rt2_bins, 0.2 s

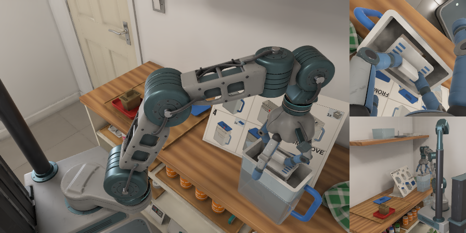R 551 -286 221, 0 0 -100, -19 98 0, 34, tips 0 -26 156, 98 0 156, 0 27 157, -98 0 155. Base. Camera 118 -559 749, 33 69 -65, 88 -47 -5

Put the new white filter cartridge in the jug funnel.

0 128 128 105 128 128 128 225 128 128 128 128 128 128 128 128 128 128 128 128 128 128 128
